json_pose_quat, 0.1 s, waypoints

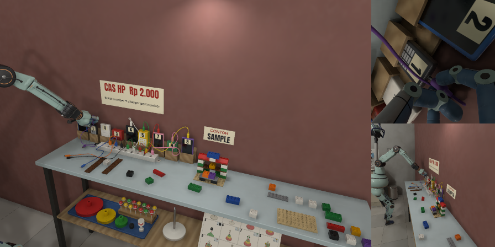R 605 -396 131, 75 -16 -64, 63 -15 77, 21, tips 0 27 100, 13 6 131, -12 7 131. Base. Camera -873 -1182 829, 91 12 -39, 14 -99 4
{"arm": {"position": [0.605, -0.396, 0.131], "rotation": [0.327, 0.708, 0.566, 0.267], "gripper": 0.021, "thumb": [0.000, 0.027, 0.100], "index": [0.013, 0.006, 0.131], "middle": [-0.012, 0.007, 0.131]}, "base": [0.000, 0.000, 0.000]}

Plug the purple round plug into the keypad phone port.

{"arm": {"position": [0.604, -0.397, 0.131], "rotation": [0.313, 0.715, 0.572, 0.252], "gripper": 0.006, "index": [0.004, 0.004, 0.126], "middle": [-0.004, 0.004, 0.126]}, "base": [0.000, -0.001, 0.000]}
